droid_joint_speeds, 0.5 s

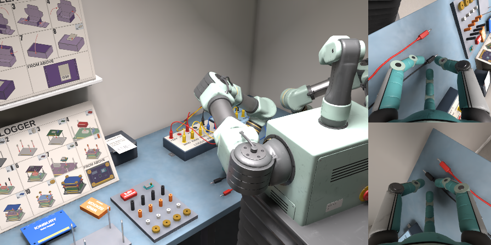R joints 97 46 -122 105 96 -115 -3, 513 -423 54, 18 -64 -75, -20 72 -67, 25, tips 0 -20 146, 18 11 146, -18 10 146. L joints 98 -11 -124 81 153 -121 50, 407 35 52, -16 64 -75, -18 73 66, 25, tips 0 20 147, 18 -10 146, -18 -10 147. Torso joints 368. Base. Camera -603 701 910, 78 -38 -49, -44 -90 0

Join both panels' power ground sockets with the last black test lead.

[-0.12, 0.05, 0.06, -0.22, -0.17, 0.16, -0.24, 0.82, 0.000, 0.000, 0.000, 0.000, 0.000, 0.000, 0.000, 0.000, 0.000, -0.07, 0.13, -0.03, 0.06, -0.15, 0.04, -0.05, 0.82, 0.000, 0.000, 0.000, 0.000, 0.000, 0.000, 0.000, 0.000, 0.000, 0.000, 0.000, 0.000, 0.000]
